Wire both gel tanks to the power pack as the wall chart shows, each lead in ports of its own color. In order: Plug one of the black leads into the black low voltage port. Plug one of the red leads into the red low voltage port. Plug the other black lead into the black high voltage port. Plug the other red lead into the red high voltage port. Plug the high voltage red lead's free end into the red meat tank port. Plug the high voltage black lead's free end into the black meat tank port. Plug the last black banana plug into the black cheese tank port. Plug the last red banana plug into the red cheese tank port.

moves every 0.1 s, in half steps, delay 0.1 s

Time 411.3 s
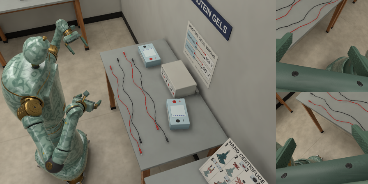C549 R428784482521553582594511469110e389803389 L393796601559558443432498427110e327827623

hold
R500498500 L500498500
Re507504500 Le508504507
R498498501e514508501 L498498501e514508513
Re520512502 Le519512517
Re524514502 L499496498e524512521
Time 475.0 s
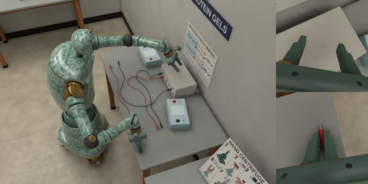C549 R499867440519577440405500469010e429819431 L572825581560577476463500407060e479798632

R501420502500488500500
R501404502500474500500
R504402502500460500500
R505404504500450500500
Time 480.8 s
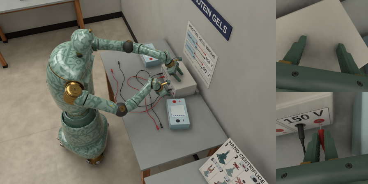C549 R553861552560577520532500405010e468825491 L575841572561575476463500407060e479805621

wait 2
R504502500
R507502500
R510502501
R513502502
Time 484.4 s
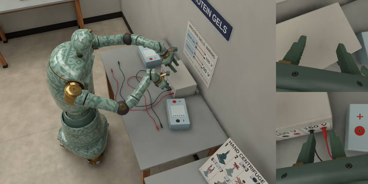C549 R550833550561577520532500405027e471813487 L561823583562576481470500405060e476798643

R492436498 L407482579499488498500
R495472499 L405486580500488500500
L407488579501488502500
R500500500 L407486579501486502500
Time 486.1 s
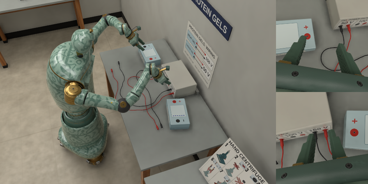C549 R549825550561577520532500405027e472809487 L506815629567574497495500400060e433793691

R496498500
R496496500
hold
hold
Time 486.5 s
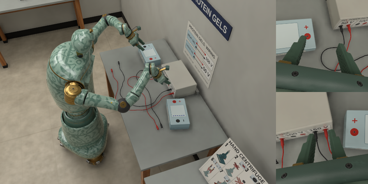C549 R549825550561577520532500405027e472809487 L506815629567574497495500400060e433793691

hold
B500499502
B498497510
B494494523
B491491536
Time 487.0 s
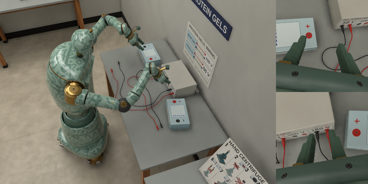C549 R548825555560577522535500406027e473809489 L503815632567574499499500400060e428793691

B489488548
B487485558
B485483565
B484481571
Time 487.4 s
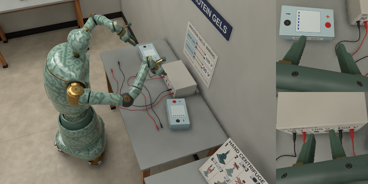C549 R541825579555577532550500413027e478809501 L483815647566574510515500401060e399793693

B483480574
B483480573
B484481571
B485483566
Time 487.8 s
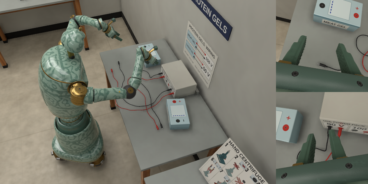C549 R523825610546577545570500429027e481809518 L450815663562574526539500408060e361793687

B486484560
B488487550
B491490539
B494493526
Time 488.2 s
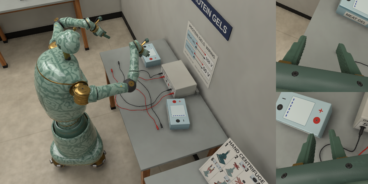C549 R510825625539577550579500438027e481809530 L431814667558574534551500414060e336793678

B497497513
hold
hold
hold
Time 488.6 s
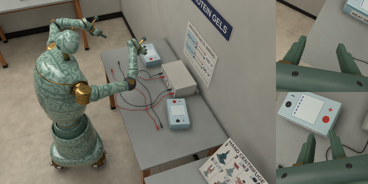C549 R508825627538577551580500440027e481809532 L428815668557574536553500415060e333793677

hold
hold
hold
R467512496500486500535
R432528490500472500500
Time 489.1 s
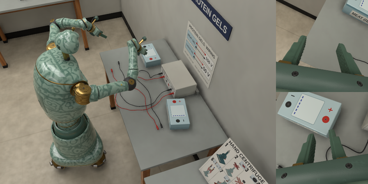C549 R505826627536577553583500444029e481810530 L428815668557574536553500415060e333793677

R410538487500464500500
R397542485500460500500
R392546484500456500500
R387548484500454500500
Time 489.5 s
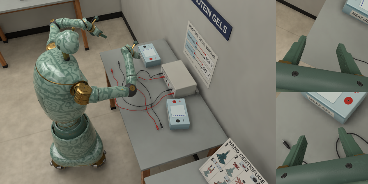C549 R481836623517576562596500474062e482820523 L428815668557574536553500415060e333793677

R386546482500454500500
R388546481498454501500
R396544484498458501500
R403544484500460500500e482540492
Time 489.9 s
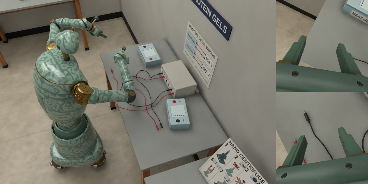C549 R460845620499577564600500502062e480828519 L428815668557574536553500415060e333793677

R418544485500464500500e480540493
R436542488501470502500e483534494
R451540491499474503500e485528495
R466536492498480501500
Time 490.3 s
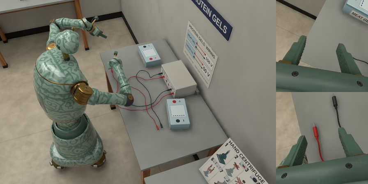C549 R446854617483576562597500526062e476836517 L428815668557574536553500415060e333793677

R481522495500490500500
hold
hold
hold
hold
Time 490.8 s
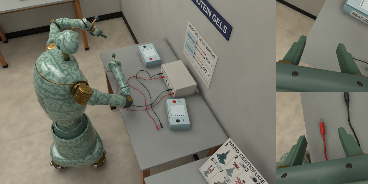C549 R443857617481576561595500530062e475838517 L428815668557574536553500415060e333793677

R496516516500504500465
R490534531500506500500
R490542531500506500500
R492540523
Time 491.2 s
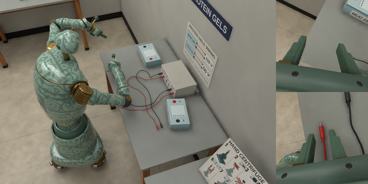C549 R442863622482577562596500527027e471841520 L428815668557574536553500415060e333793677

R495534515500502500500
R496526509
R498514504502502499500
hold
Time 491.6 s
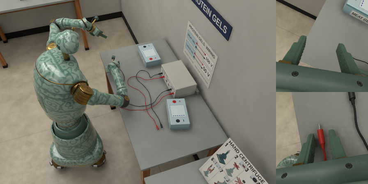C549 R441869624483576562597500526027e469843521 L428815668557574536553500415060e333793677

hold
hold
R498502501499500498473
hold
R500502500500500500500
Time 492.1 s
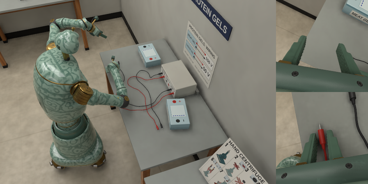C549 R441869624484576562597500526010e469843522 L428815668557574536553500415060e333793677

hold
R502488499
R502464499
R500436500498506504500
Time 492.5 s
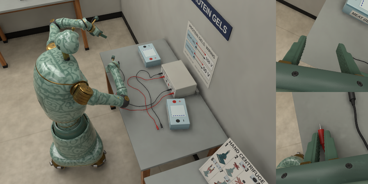C549 R441866624484576563597500525010e470842522 L428815668557574536553500415060e333793677

R500418500496512509500e520462523
R500406500496520516500e519456526
R497402499495528524500
R499404498493532527500
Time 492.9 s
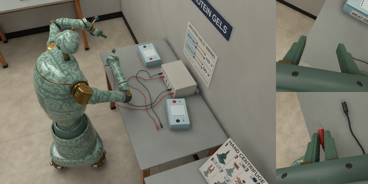C549 R441846624484576562599512510010e474832527 L428815668557574536553500415060e333793677

R500412500493532527500
R498422501493530525500
R498432501494528522500
R500452500497520515500
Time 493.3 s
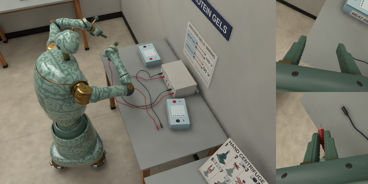C549 R441829624484577562594530487010e478819532 L428815668557574536553500415060e333793677

R499478498500508507500
hold
hold
R500498500500500500500
hold
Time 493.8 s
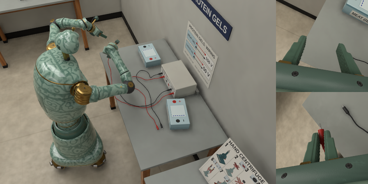C549 R441826624484576562593534483010e479817532 L428815668557574536553500415060e333793677

R510500501499510505500
R525502504497528515500
R542504508498542524500e501510490
R554504510499552531500e501512490
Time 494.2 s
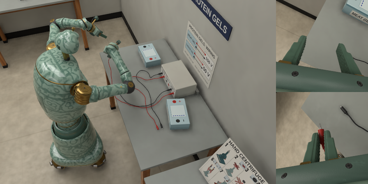C549 R445826625486576563586540470010e479818531 L428815668557574536553500415060e333793677

R559504510498558533500e503510489
R559504510501560534500
R559504510501560534500
R559504510502560536500
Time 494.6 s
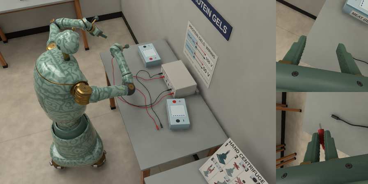C549 R458828628495574567553559438010e480820529 L428815668557574536553500415060e333793677

R560504512504560535500
R562504511507560535500
R561504509507560535500
R561504509509558536500
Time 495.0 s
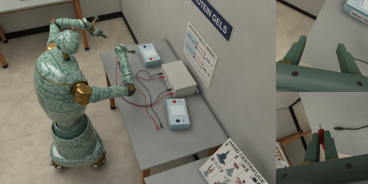C549 R471829631506573568503568427010e480820528 L428815668557574536553500415060e333793677

R559504510511558535500
R559504510511558535500
R559504510511558535500
R561504509514558536500e487510514
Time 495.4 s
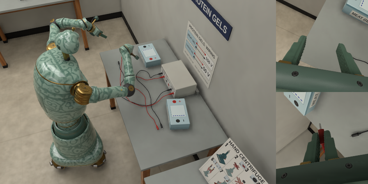C549 R485830633516571569454567442010e478822530 L428815668557574536553500415060e333793677

R561504509515560535500
R561504509517558534500
R561504509519558533500
R562504508521558532500
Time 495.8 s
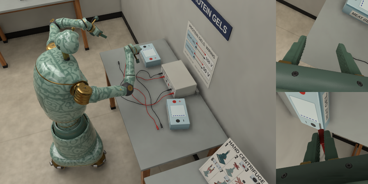C549 R498832635527569567419554478010e476823533 L428815668557574536553500415060e333793677

R558506508521558532500
R555510508523558533500
R550514506524554530500
R542520506523552528500
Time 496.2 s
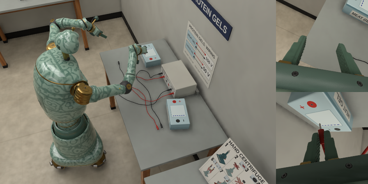C549 R511834637539567563408531524010e473824538 L428815668557574536553500415060e333793677

R534524503523548524500
R527524503521542520500
R522522501519534517500
R514520501515528514500
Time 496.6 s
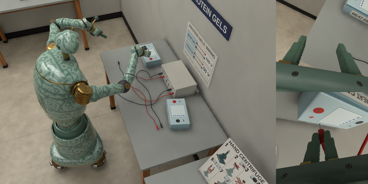C549 R519839638548566559418508557010e469826541 L428815668557574536553500415060e333793677

R509514499510520510500
hold
R500500500
hold
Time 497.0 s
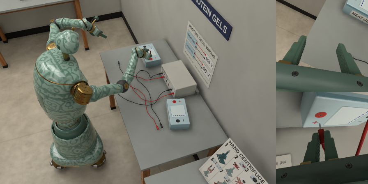C549 R520842639550565557425500567010e468827542 L428815668557574536553500415060e333793677

hold
R502506508
R507516517
R506520515
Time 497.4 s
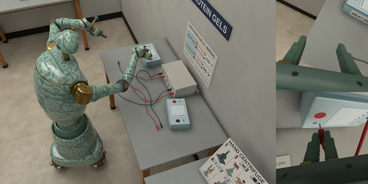C549 R521844641550565557425500566010e467826544 L428815668557574536553500415060e333793677

R504516507503500501500
R501508502
R499502498500500500500
hold
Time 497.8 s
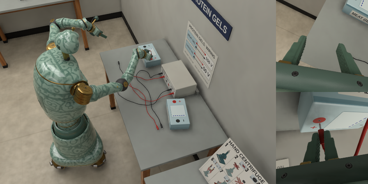C549 R522847642550565557425499566010e467826544 L428815668557574536553500415060e333793677

hold
R497500499
R497504499
R497508499
R500510500
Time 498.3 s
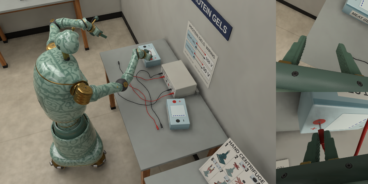C549 R521848642550565557425499566010e466826544 L428815668557574536553500415060e333793677

R500510500
R499512498
R499518498
R499524498
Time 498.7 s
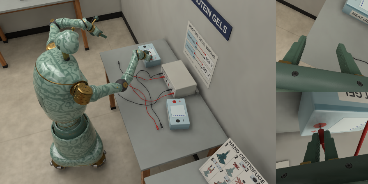C549 R522850642551564558425499566010e466827544 L428815668557574536553500415060e333793677

R499524498
R500530500
R500530500
hold
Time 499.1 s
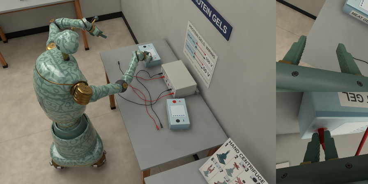C549 R521852642551563558425499566010e466828544 L428814668557574536553500415060e333793677

hold
R499514498
R499506498
R499500498
R500496500
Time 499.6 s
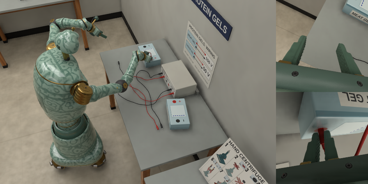C549 R522852642550564558425499566010e466828544 L428815668557574536553500415060e333793677

hold
hold
R499496498500500500517
hold
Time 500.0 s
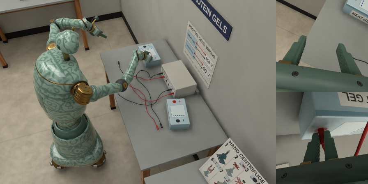C549 R522851642550565557425499566027e466827544 L428815668557574536553500415060e333793677

hold
hold
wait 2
R491486492 L528512500498486501503
R483470482 L557528502498472504500
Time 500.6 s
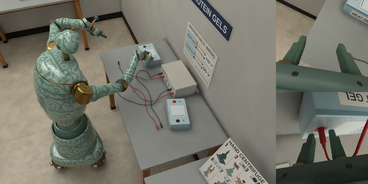C549 R521850641550565557425499566027e466828543 L430816668555575537557500417063e336793677

R482460476498496497500e514510476 L580538503497462506500
R479450475494492494500 L589542502496456505500
R481440479487486489500 L590544499496454505500
R487432485482480485500 L584548493495452503500
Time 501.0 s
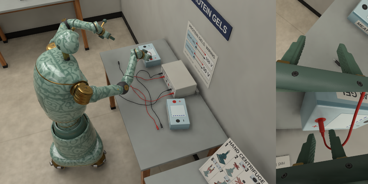C549 R517842637550565557423504563027e469829539 L446824669541578548576500435063e364794676

R489424488478476482500 L569554476495448503500
R492426486477476481500 L549558456493446504500
R495424480481476483500 L518558434494446501500
R501420474482480485500 L494558421493450500500
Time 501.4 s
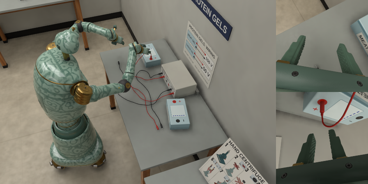C549 R515826634549567556415523547027e473821540 L459836663517581555595501470063e388793666

R508424470487484489500 L478554418493456500500
R513430467492490493500 L474552423493460500500
R517438465495494496500 L484550436493464500500
R517444465 L496548449494468501500
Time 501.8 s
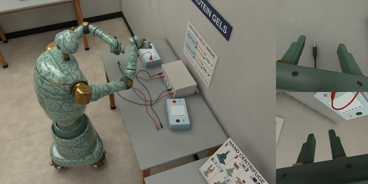C549 R518810627548568555412533535027e477813538 L455848646499584554600500502063e399791658

R516452468 L504544463496474500500
R516460472 L509536476497480499500
R509476483 L506520487497488499500
L501506495
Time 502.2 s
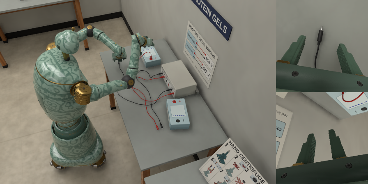C549 R521800620548568555412534534027e479808536 L456857639489585551598501520063e405793652

hold
hold
hold
hold
hold
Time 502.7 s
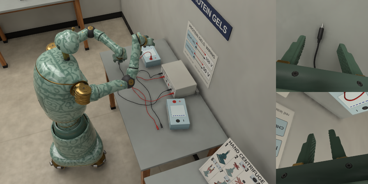C549 R521800620548568555412534534027e479809536 L457857639489586551598500521063e405794653

L500498500
hold
L498498501
L498498501
hold
L497508506500502500464
L491528521500504500500
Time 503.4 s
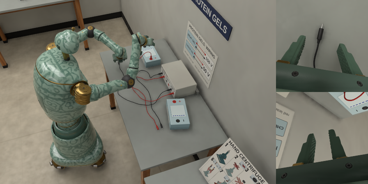C549 R521800620548568555412534534027e479809536 L456857639489586551598500521063e405794653

L489540529
L492542526500502500500
L493538516
L494532510
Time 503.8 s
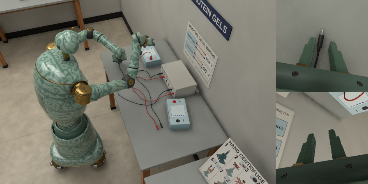C549 R521800620548568555412534534027e479809536 L455866645490586551598501519027e401801656

L497520506
L497508502
hold
L498504501500502500500
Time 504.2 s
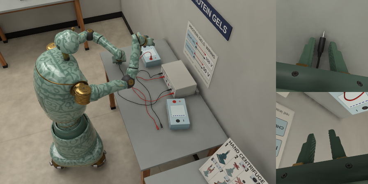C549 R521800620548568555412534534027e479809536 L454869646490586551598500518027e401803656

hold
hold
L498504501500500500473
hold
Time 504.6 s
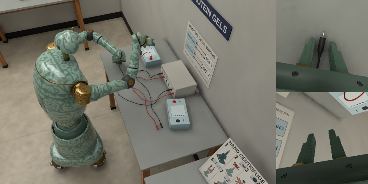C549 R521800620548568555412534534027e479809536 L454869646491586551598500518027e401803656

hold
hold
L498490501
L498464501
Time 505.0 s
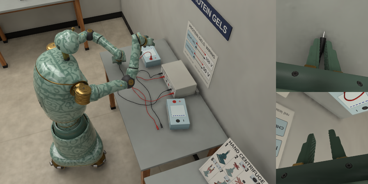C549 R521800620548568555412534534027e479809536 L454869646491586551598500518010e401802657

L502432499501502497500
L502408496500504493500
L503394498499508487500
L504388500499512482500
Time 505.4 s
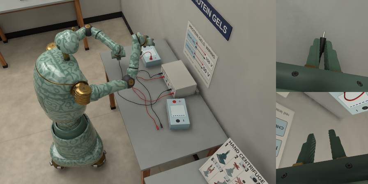C549 R522800620548568555412534534027e479809536 L455851646498586551599494514010e398790659

L506388499499514478500
L506394499497512479500
L506404499495512480500e466466517
L503418498495512482500e470478515
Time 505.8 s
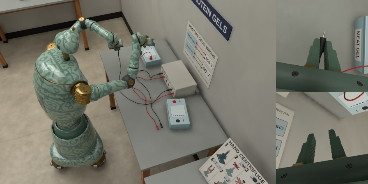C549 R521800620548568555412534534027e479809536 L456828645517586548598478504010e390780664

L502442499496508489500e478484510
R499498498 L500472500e491496505
Le500500500
L500500500500500500500
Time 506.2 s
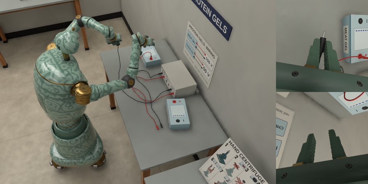C549 R522800620548568555412534534027e479809536 L457820645523586546596474501010e387778665

L499500498
L499500498
hold
hold
